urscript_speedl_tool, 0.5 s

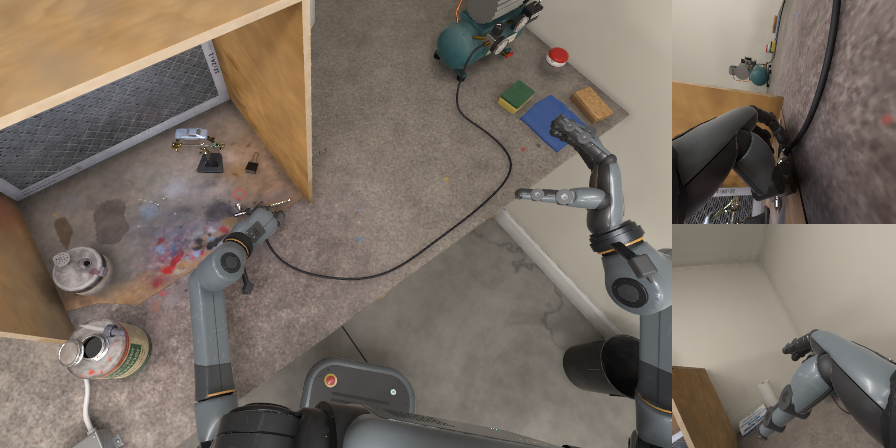R 341 457 301, -82 18 55, 44 -41 80, 96, tips 17 -13 122, 29 106 123, 6 107 125, -18 107 121. L -146 853 364, -25 74 62, -81 19 -55, 13, tips 16 -26 107, 26 -67 109, 6 -44 75, -13 -40 67. Camera 860, 5 92 38, 100 -5 0

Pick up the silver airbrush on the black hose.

speedl(in_tool([0.000, 0.000, 0.000, 0.00, 0.00, 0.00]), a=5) # right
rq_move(0) # right
set_thumb([0.000, 0.000, 0.000]) # right
set_index([0.000, 0.000, 0.000]) # right
set_middle([0.000, 0.000, 0.000]) # right
set_ring([0.000, 0.000, 0.000]) # right
speedl(in_tool([0.001, 0.000, 0.000, 0.00, 0.00, 0.00]), a=5) # left
rq_move(242) # left
set_thumb([-0.001, -0.011, 0.001]) # left
set_index([-0.003, 0.018, -0.001]) # left
set_middle([0.000, 0.000, 0.000]) # left
set_ring([0.000, 0.000, 0.000]) # left
